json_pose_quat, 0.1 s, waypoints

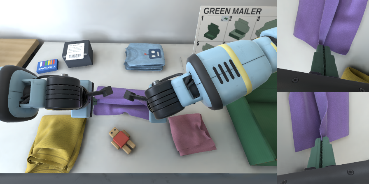R 455 -56 817, 44 1 -90, 90 0 44, 2. L 470 170 819, 45 0 -89, -89 0 -45, 1. Base. Head 0 54. Camera 201 0 1258, 58 0 -81, 0 -100 0
{"right": {"position": [0.455, -0.056, 0.817], "rotation": [0.159, 0.688, 0.688, 0.163], "gripper": 0.002}, "left": {"position": [0.470, 0.170, 0.819], "rotation": [0.164, -0.687, 0.689, -0.161], "gripper": 0.001}, "base": [0.000, 0.000, 0.000], "head": [0.001, 0.950]}

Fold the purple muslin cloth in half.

{"right": {"position": [0.453, -0.055, 0.817], "rotation": [0.156, 0.689, 0.689, 0.160], "gripper": 0.005}, "left": {"position": [0.469, 0.171, 0.819], "rotation": [0.162, -0.687, 0.690, -0.159]}}
